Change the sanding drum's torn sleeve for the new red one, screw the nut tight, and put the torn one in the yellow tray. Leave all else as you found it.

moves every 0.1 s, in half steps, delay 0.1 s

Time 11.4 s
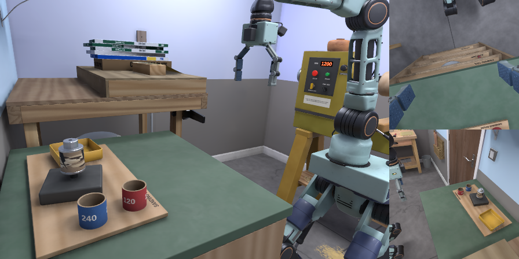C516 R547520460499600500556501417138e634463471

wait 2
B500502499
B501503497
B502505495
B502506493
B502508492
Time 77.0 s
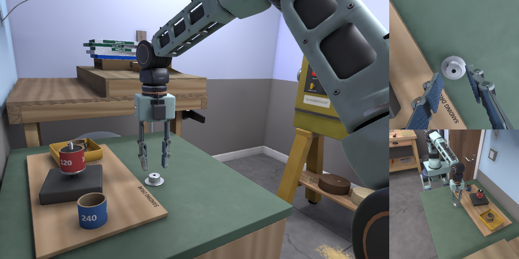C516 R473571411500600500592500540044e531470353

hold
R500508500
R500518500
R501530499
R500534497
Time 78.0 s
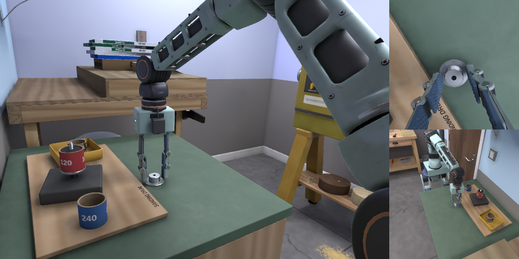C516 R473579411500600500592500540044e530473355

R500500500500500500479
hold
hold
hold
hold
hold
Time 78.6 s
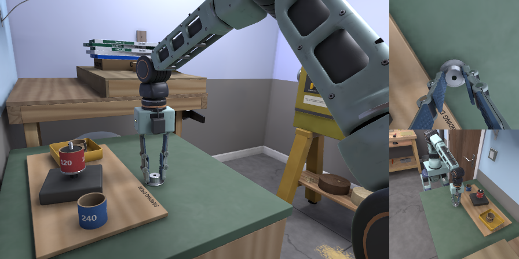C516 R473579411500600500592500540031e530473356

R500500500500500500492
hold
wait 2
R500486500500498500500
R500468500500496500500
R500440500500492500500
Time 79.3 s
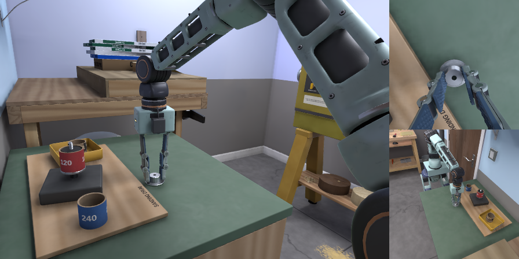C516 R473578411500600500592500540030e530472355

R499418501499488501500
R499402499499486501500
R497396497500484500500
R484398494500482500500
R467410489499480499500
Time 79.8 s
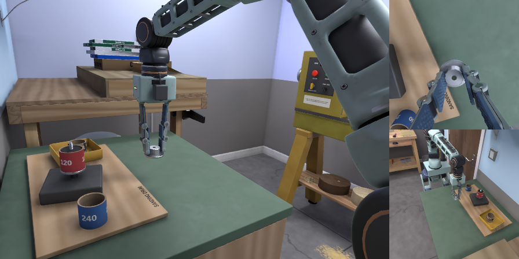C516 R472555411500600500586500550030e533466350

R439440477499480499500
R413470467500482500500
R401490464500482500500
R398498461500484500500
R399504462500484500500
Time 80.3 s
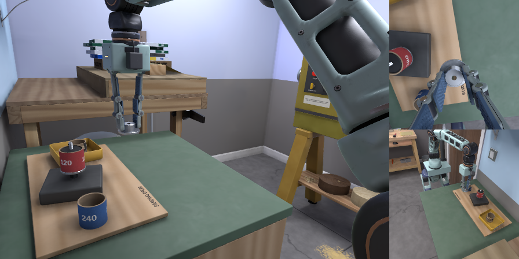C516 R454541404500600500576500565030e523469349

R401504464501484501500
R409504466501486501500
R424502471501488501500
R450508481500492500500
R474514490500494500500
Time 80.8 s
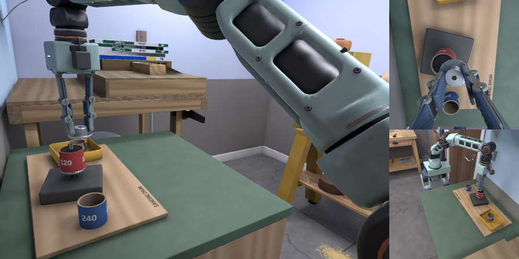C516 R429542394500600500566500575030e503481348

R491510498
hold
hold
R500502500
R500506497
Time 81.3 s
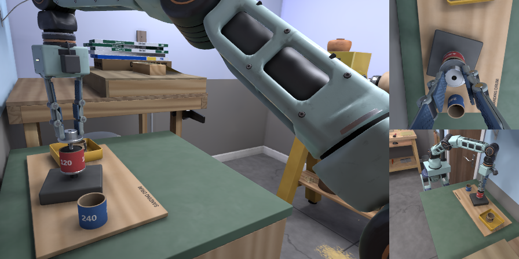C516 R426544393500600500564499577030e500483348

R500508497
R500506500
R500506500
R500506500
R500508500
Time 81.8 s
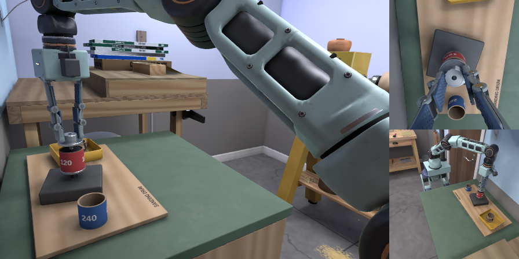C516 R426546393500600500564500577030e501483348

R500510500
R500512500
R500512500
R499508499
hold
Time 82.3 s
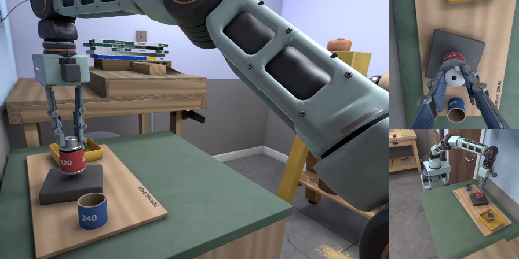C516 R426548393501600501564499577030e501483349

R500506500499500501500
hold
hold
R500506500500550500500
R499506499500598500500
R499506499500616500500
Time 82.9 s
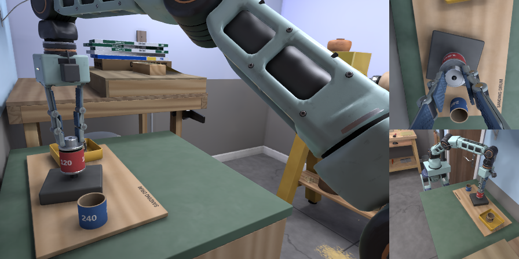C516 R426548393500600501575499566030e501483348

R499506499500618500500
R499506499500618500500
R499506499500620500500
R499506499500618500500
R499506499501620499500
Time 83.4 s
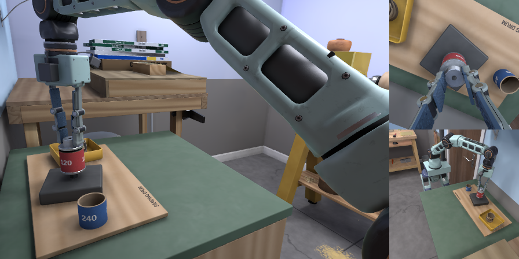C516 R426548393500600500593500464030e499481345

R499506499501620499500
R499506499501620499500
R497506500501618499500
R497506500501618499500
R497504500501618499500
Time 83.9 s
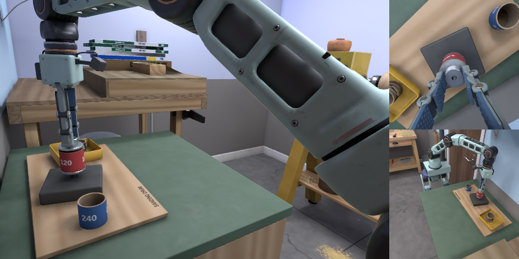C516 R426548393500600500508500400030e497480342

R497504500501620499500
R497504500501618499500
R497504500501620499500
R497504500501618499500
R497504500501618499500
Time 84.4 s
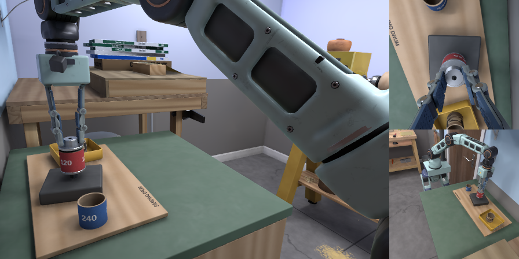C516 R426548393500600499414499450030e495480339

R497504500501618499500
R497502500501620499500
R497502500500618497500
R497502500500620497500
R497502500500620497500
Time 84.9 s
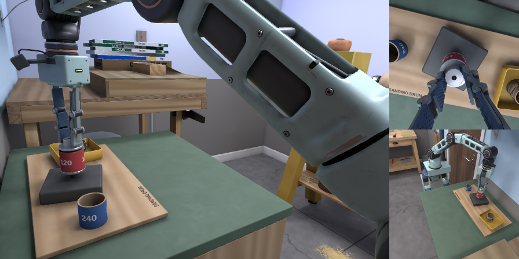C516 R426548393499600500417499555030e492480335

R499502499501618499500
R499500499500616500500
R499500499500618500500
R499500499500618500500
R499500499500608500500
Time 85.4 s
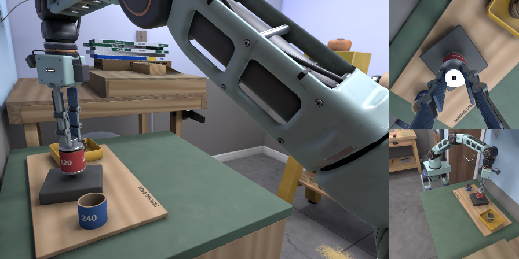C516 R426548393500600500515500599030e489480332

R497500497500568500500
R497500497500524500500
hold
hold
R499500499499498499511
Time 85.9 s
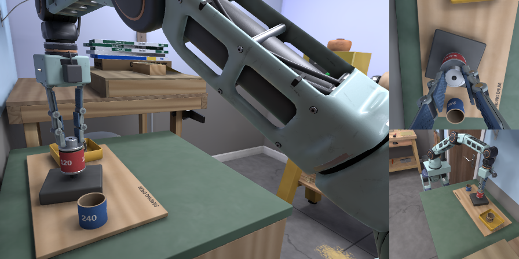C516 R426549393500600500562500578030e488481331

hold
R497500497500500500500
hold
R501500501500472500500
R501500501500424500500
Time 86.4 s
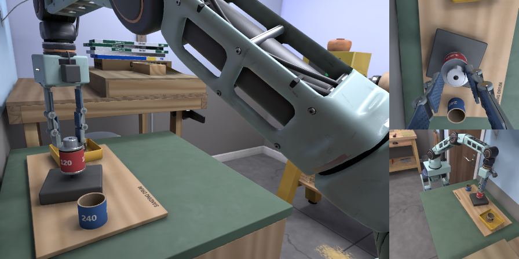C516 R425549393500600500562500578041e488481331

R501500501500394500500
R500500500500386500500
R500500500500384500500
R501500501499382501500
R500500500499382501500
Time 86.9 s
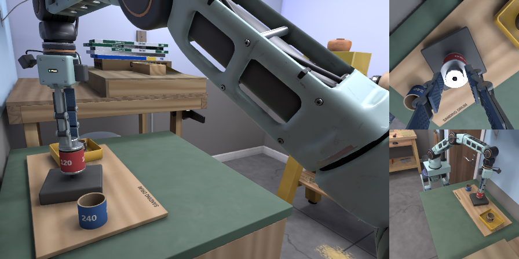C516 R426549393500600500475500597041e490480333

R500500500500382500500
R500498500500384500500
R501500501500384500500
R501500501499382501500
R500500500499382501500
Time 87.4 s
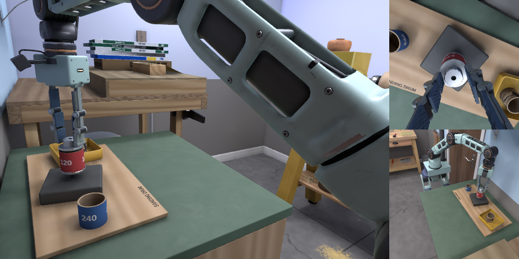C516 R426548393500600500402500520041e493480336

R500500500500384500500
R500500500500382500500
R500500500500384500500
R500500500500382500500
R499500499500384500500
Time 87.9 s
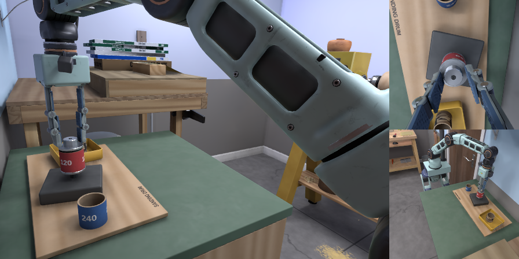C516 R426548393500600500440500420041e496480339

R500500500500384500500
R500500500499382499500
R501500501499380499500
R500500500499380501500
R500500500499384501500
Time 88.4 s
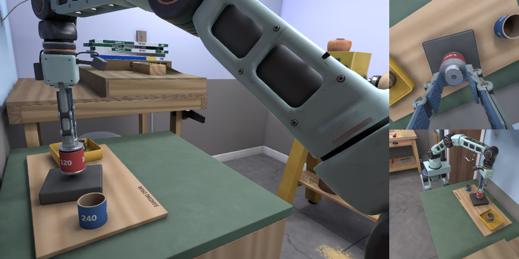C516 R426548393500600500546500411041e498481343

R500500500500382500500
R500502500500384500500
R500500500499382501500
R500500500499384501500
R500500500500382500500
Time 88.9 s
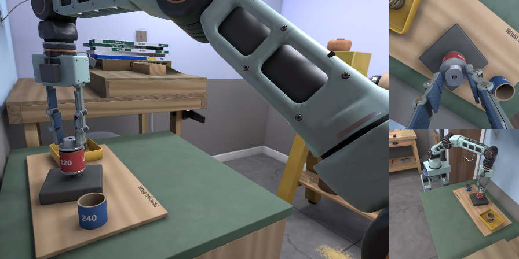C516 R426548393500600500600500501041e500482346

R500500500500382500500
R500500500500408500486
R500500500500456500500
R500500500
hold
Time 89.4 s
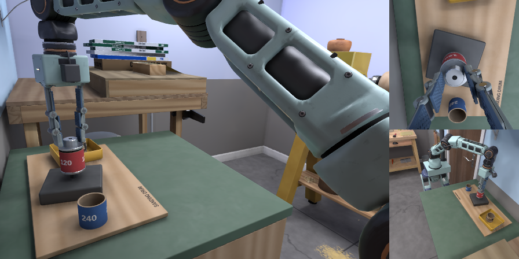C516 R426548393500600500564500577034e501483348

hold
R500500500499500501500
R500500500499526501500
R500500500500574500500
R499500499500608500500
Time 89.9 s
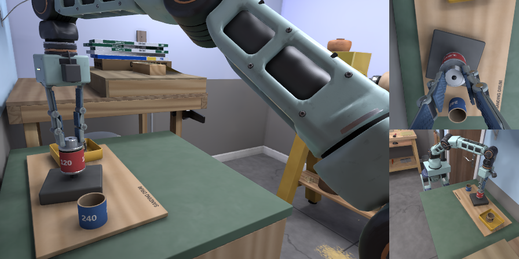C516 R426548393500600500565500576031e501483348

R499500499501616499500
R499500499501616499500
R499500499501616499500
R499500499501616499500
R499500499500618500500
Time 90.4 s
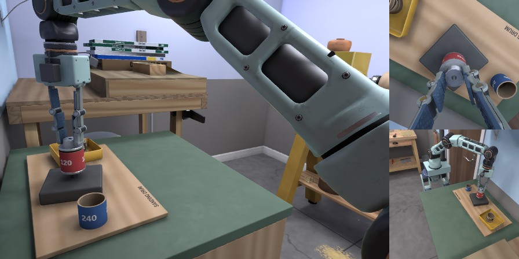C516 R426548393500600500599500484031e499481345

R499500499500618500500
R499500499500618500500
R499500499501620499500
R499500499501618499500
R499500499500618500500
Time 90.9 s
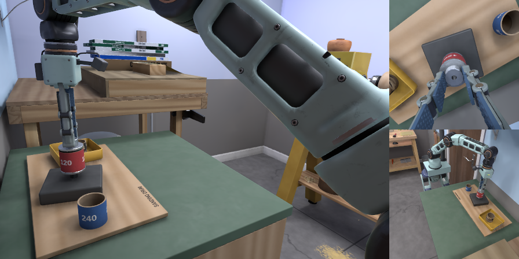C516 R426548393500600500519500402031e497480342

R499500499500618500500
R499500499500620500500
R499500499500618500500
R499500499501618499500
R499500499501618499500
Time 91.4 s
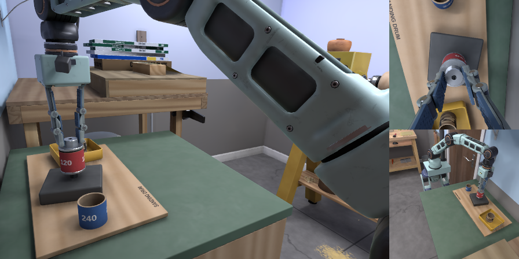C516 R426548393500600500420500441031e495480339

R499500499501616499500
R499500499500618500500
R499500499500620500500
R499500499500620500500
R499500499501616499500
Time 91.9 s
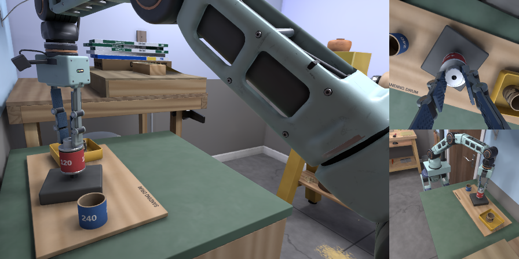C516 R426549393500600500412500547031e492480335

R499500499501618499500
R499500499500616500500
R499500499500616500500
R499500499500618500500
R499500499500616500500
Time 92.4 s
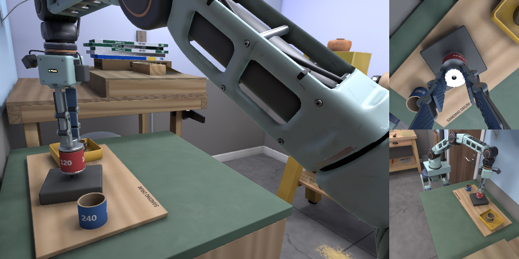C516 R426549393500600500503500600031e489481332

R497498497500590500500
R497498497500544500500
hold
hold
R500500500500500500500
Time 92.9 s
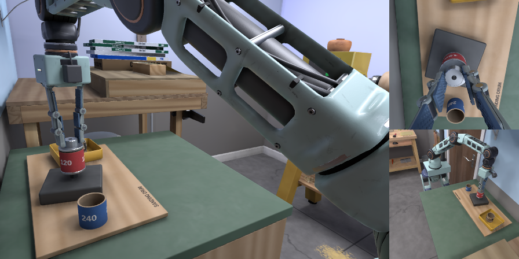C516 R426549393500600500563500578031e488481331

hold
hold
hold
R500500500500500500500
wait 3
R500500500500500500510
hold
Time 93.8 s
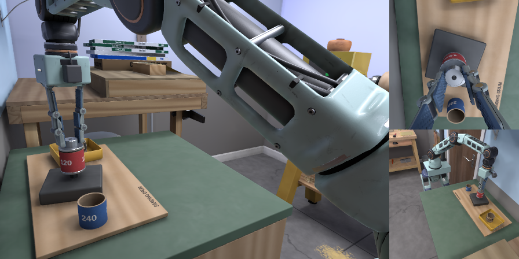C516 R426549393500600500563500578031e488481331

hold
hold
hold
R500500500500466500500
R499500499500418500500
R499498499500390500500
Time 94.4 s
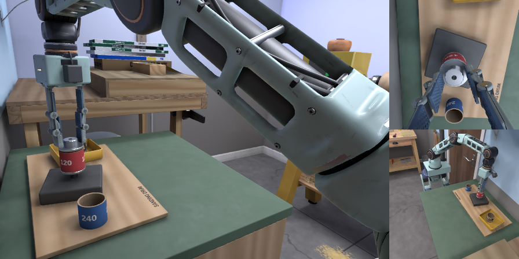C516 R426549393500600500555500584041e488481331

R500500500500382500500
R500500500500384500500
R500500500499384501500
R500500500499384501500
R501500501500382500500
